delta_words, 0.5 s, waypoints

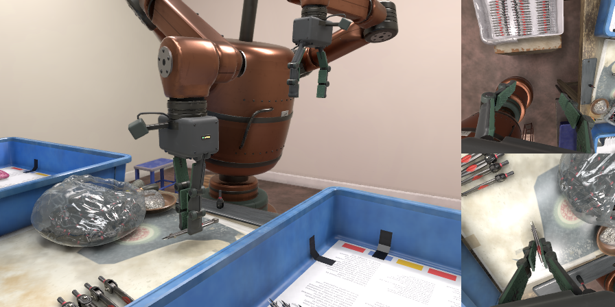R -68 244 569, 1 100 1, -67 0 74, 12. L 204 39 933, -3 100 -3, -76 -4 -64, 105. Camera 289, 0 21 98, 100 -1 0

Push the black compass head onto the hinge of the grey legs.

R left 8 up 62 away 25 tipaway 5 cw 3 tipright 6 close 12 L left 94 down 48 near 80 tipnear 6 ccw 10 tipleft 5 close 67
